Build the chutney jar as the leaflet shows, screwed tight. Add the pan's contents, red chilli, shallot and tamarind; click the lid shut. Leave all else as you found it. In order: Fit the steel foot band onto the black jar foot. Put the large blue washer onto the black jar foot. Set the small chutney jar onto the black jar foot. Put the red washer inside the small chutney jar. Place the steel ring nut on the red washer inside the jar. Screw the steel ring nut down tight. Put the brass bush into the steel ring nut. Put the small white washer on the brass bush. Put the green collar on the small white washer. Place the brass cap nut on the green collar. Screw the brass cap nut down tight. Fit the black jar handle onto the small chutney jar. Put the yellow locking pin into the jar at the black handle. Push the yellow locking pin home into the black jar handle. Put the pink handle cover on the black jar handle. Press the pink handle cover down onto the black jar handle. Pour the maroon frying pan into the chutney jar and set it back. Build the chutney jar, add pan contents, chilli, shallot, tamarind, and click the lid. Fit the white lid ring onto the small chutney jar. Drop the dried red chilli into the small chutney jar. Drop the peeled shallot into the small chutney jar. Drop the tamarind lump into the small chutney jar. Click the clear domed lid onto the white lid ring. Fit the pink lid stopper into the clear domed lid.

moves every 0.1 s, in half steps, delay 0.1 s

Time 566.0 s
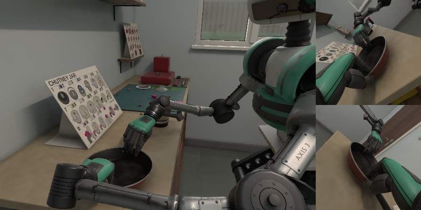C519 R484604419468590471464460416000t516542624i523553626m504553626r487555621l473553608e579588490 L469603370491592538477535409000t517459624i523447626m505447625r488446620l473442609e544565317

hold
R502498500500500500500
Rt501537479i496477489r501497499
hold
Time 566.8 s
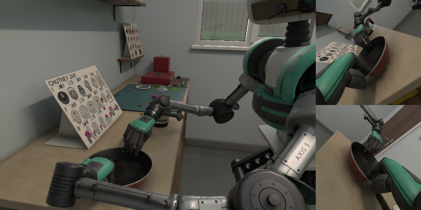C519 R484604419468590471464461415000t516542624i522554626m504553626r488555621l473553608e579588490 L468602370492592538477535409000t517459624i523447626m505447625r488446620l473442609e544565317

hold
hold
hold
hold
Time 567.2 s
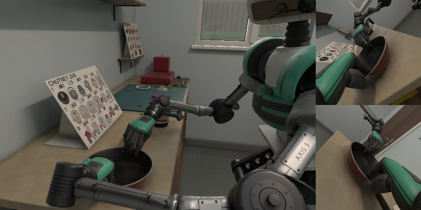C519 R484604419468590471464461415000t516542624i522554626m504553626r488555621l473553608e579588490 L468602370492592538477535409000t517459624i523447626m505447625r488446620l473442609e544565317

hold
hold
hold
hold
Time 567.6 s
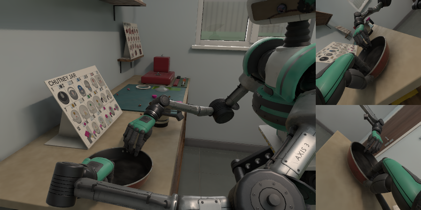C519 R484604419468590471464461415000t516542624i522554626m504553626r488555621l473553608e579588490 L468602370492592538477535409000t517459624i523447626m505447625r488446620l473442609e544565317

hold
hold
hold
hold
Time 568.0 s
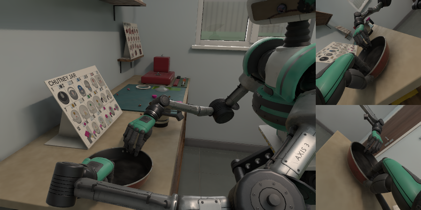C519 R484604419468590471464461415000t516542624i522554626m504553626r488555621l473553608e579588490 L468602370492592538477535409000t517459624i523447626m505447625r488446620l473442609e544565317

hold
Ri497476488r500497499
hold
hold
